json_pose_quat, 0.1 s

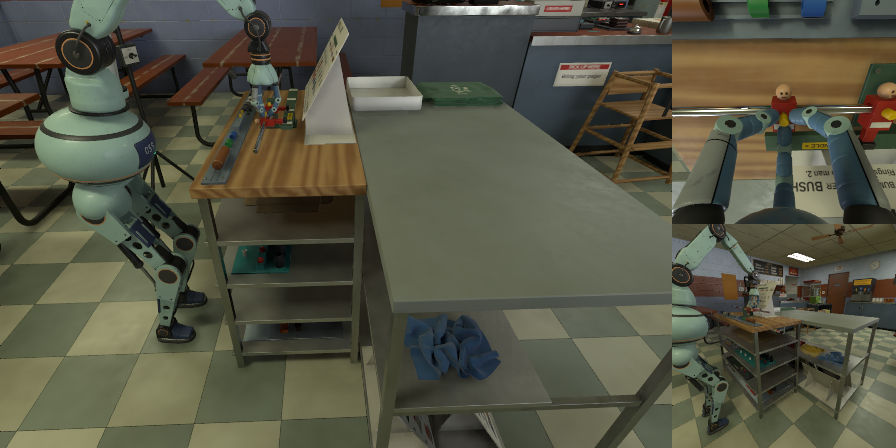R 467 19 938, -3 2 -100, 51 86 0, 14, tips 0 -15 146, 14 8 146, -11 7 146. Base. Camera 645 -1222 1332, 3 83 -56, 100 -4 0
{"arm": {"position": [0.467, 0.019, 0.938], "rotation": [0.016, -0.265, -0.964, -0.004], "gripper": 0.014, "thumb": [0.000, -0.015, 0.146], "index": [0.014, 0.008, 0.146], "middle": [-0.011, 0.007, 0.146]}, "base": [0.000, 0.000, 0.000]}

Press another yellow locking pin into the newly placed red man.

{"arm": {"gripper": 0.016, "middle": [-0.014, 0.008, 0.146]}}
